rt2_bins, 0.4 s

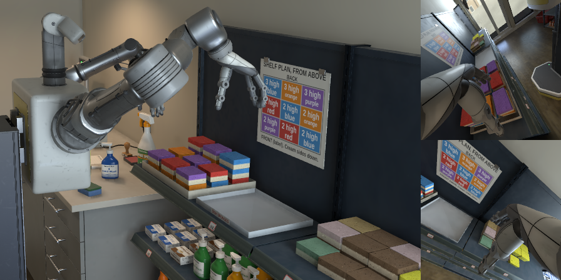R 468 -310 417, 0 0 -100, 100 0 0, 104, tips 9 -10 133, 25 112 135, 7 113 135, -11 113 131. L 511 494 234, 0 0 -100, -19 98 0, 104, tips 9 12 132, 25 -115 134, 7 -115 134, -11 -115 130. Base. Camera -323 -1744 733, 43 87 -25, 90 -44 3

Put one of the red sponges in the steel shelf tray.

0 127 128 128 128 128 128 0 128 128 128 128 128 128 128 128 128 128 128 128 127 128 128 128 128 128 0 128 128 128 128 128 128 128 128 128 128 128 128 148 146 99
